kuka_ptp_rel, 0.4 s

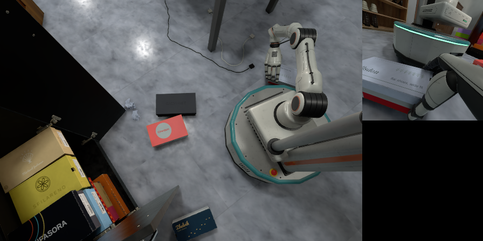R joints 28 84 57 -46 115 163, 406 -273 104, -43 -15 -89, -73 64 25, 136, tips 20 -13 176, 30 148 177, 4 140 179, -19 136 173, -38 131 153. Torso joints 6. Base. Camera 4 635 1468, 25 -7 -97, -39 -92 -3

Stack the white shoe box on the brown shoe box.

PTP_REL {A1 -2.15, A2 -12.47, A3 15.47, A4 -2.63, A5 -5.22, A6 -0.18}
GRIP(119.2)
SET_thumb({thumb_x 1.1, thumb_y -1.1, thumb_z -0.3})
SET_index({index_x -0.1, index_y 0.9, index_z -1.1})
